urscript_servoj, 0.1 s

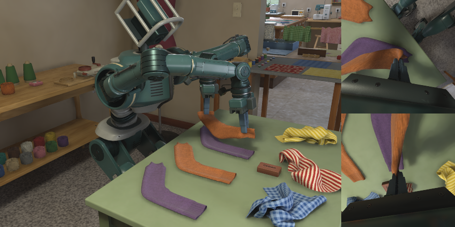R joints 118 21 -115 88 -71 74 -118, 521 -81 898, 17 0 -99, 4 100 1, 3. L joints 110 21 -93 118 -71 86 -51, 315 24 894, -1 0 -100, -56 83 1, 3. Torso joints 244. Base. Camera 884 -1115 1362, -51 78 -35, 84 54 -2
servoj([2.0679, 0.3662, -2.0052, 1.5276, -1.2356, 1.2839, -2.0518]) # right
rq_move(247) # right
servoj([1.9178, 0.3733, -1.6145, 2.0628, -1.2321, 1.4953, -0.8825]) # left
rq_move(248) # left
set_torso([0.244])
set_base([0.000, 0.000, 0.0000])

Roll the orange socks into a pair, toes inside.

servoj([2.0916, 0.4894, -2.0429, 1.5904, -1.2508, 1.2799, -2.1173]) # right
rq_move(253) # right
servoj([1.9092, 0.2190, -1.6084, 1.9481, -1.2354, 1.4840, -0.8511]) # left
rq_move(253) # left
set_torso([0.246])
set_base([0.000, 0.000, -0.0001])
